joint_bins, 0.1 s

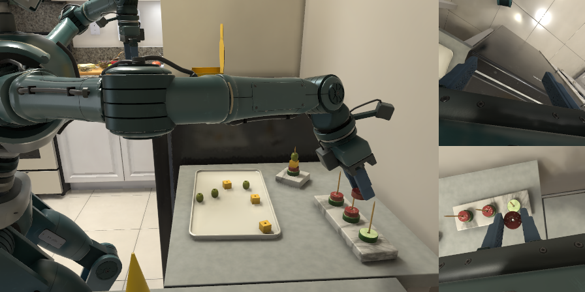R joints 100 59 -106 69 -96 59 28, 620 -491 140, 48 -13 -87, -27 -96 0, 29. L joints 137 57 -103 119 125 -101 62, 329 229 308, 0 0 -100, 0 100 0, 110. Torso joints 341. Base. Camera 152 -891 430, 37 86 -35, 92 -40 0

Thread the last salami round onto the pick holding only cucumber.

128 122 124 118 134 125 123 65 128 128 128 129 128 128 128 255 128 128 128 128
